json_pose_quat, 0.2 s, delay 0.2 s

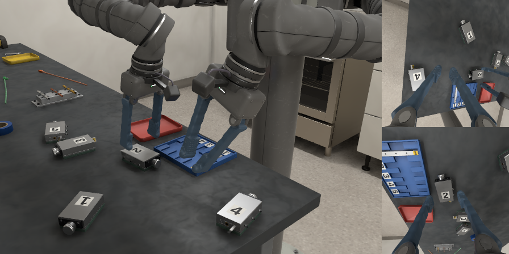R 507 -262 72, -8 -19 -98, 91 -41 0, 66. L 656 -86 122, 5 -42 -91, -54 -77 33, 22. Camera 1195 77 437, -87 -28 -41, -30 95 -1
{"right": {"position": [0.507, -0.262, 0.072], "rotation": [0.057, 0.835, 0.540, -0.087], "gripper": 0.066}, "left": {"position": [0.656, -0.086, 0.122], "rotation": [0.199, 0.938, -0.271, 0.085], "gripper": 0.022}}

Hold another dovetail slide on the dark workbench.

{"right": {"position": [0.506, -0.262, 0.035], "rotation": [0.058, 0.831, 0.547, -0.087]}}
